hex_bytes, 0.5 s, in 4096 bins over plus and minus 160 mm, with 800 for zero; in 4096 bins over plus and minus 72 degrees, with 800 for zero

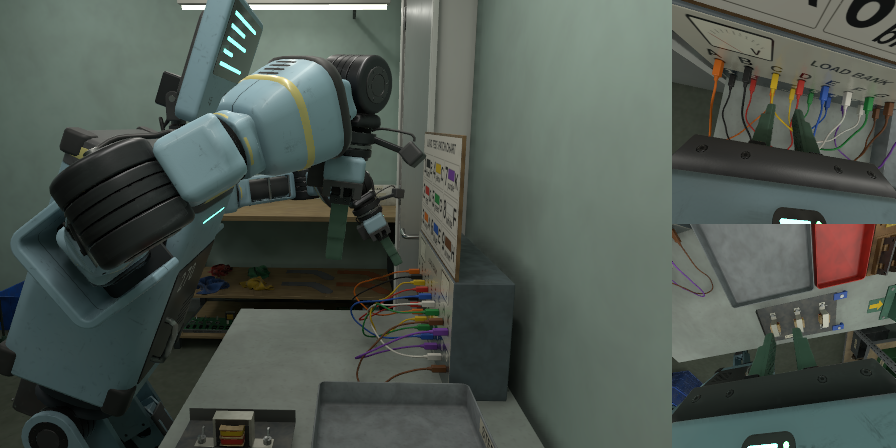R -1 158 644, -12 99 1, -1 0 -100, 25. L 145 316 1174, 51 86 -3, -3 -2 -100, 25. Base. Camera 508, 0 19 98, 100 0 0

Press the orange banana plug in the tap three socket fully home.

800800800800800800C66728718BAC800800800C66800800800
